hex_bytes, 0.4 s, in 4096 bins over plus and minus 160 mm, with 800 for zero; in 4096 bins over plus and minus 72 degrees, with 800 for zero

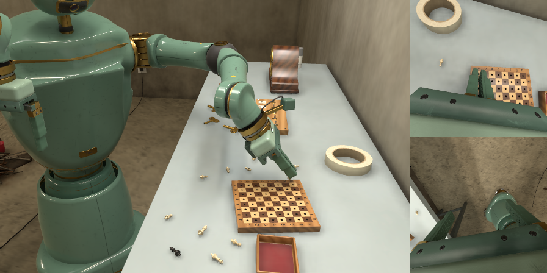R -373 317 601, 0 100 0, -97 0 22, 110. L 189 432 667, 62 78 -8, -14 1 -99, 5. Camera 1283, 0 46 89, 100 1 0

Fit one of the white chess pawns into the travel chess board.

80080080080080080000051E9075F763E709AA7FFF
